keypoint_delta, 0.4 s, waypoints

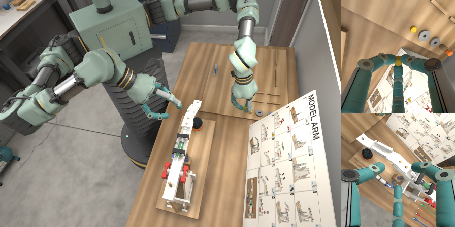R -67 507 393, 66 74 -8, -3 -8 -100, 53, tips 0 -35 147, 30 18 147, -30 17 146. L 212 691 497, 16 98 -11, 73 -5 68, 11, tips 0 14 146, 11 -7 146, -11 -7 146. Base. Camera 799, -11 81 58, 99 13 0

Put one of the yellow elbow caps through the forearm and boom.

R430577426554380560563446561t500499500i500500500m500500500 L440427428507496489522497503t500492496i490506494m510506494 B500500500
